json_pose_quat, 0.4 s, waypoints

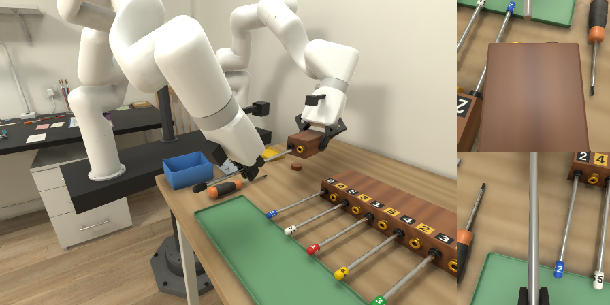R 638 -165 145, -5 51 -86, 100 9 -1, 7. L 607 119 123, 5 -57 -82, -100 -9 0, 60. Camera 954 -468 371, -72 57 -40, 63 77 -3
{"right": {"position": [0.638, -0.165, 0.145], "rotation": [0.198, -0.651, -0.711, -0.178], "gripper": 0.007}, "left": {"position": [0.607, 0.119, 0.123], "rotation": [0.202, 0.704, -0.644, 0.221], "gripper": 0.060}}

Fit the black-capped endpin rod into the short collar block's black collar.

{"right": {"position": [0.618, -0.155, 0.143], "rotation": [0.197, -0.651, -0.711, -0.178], "gripper": 0.000}, "left": {"position": [0.607, 0.120, 0.124], "rotation": [0.202, 0.704, -0.643, 0.222], "gripper": 0.040}}
